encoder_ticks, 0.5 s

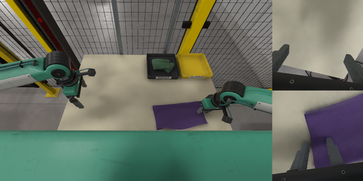R joints 64 83 -96 132 -113 67 48, 350 -367 843, 0 5 -100, -9 99 5, 34. L joints 71 65 -82 135 78 -90 -14, 395 264 945, -1 1 -100, -99 -11 1, 110. Torso joints 663. Base. Head 0 58. Camera 122 0 1439, 52 0 -85, 0 -100 0
2776,2990,957,3553,759,2810,2600,34,2854,2785,1116,3588,2934,1028,1893,110,663,0,0,2048,2049,2713

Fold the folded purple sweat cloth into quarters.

2764,2980,952,3533,755,2799,2588,34,2855,2784,1116,3587,2935,1028,1893,110,663,0,0,2048,2048,2713
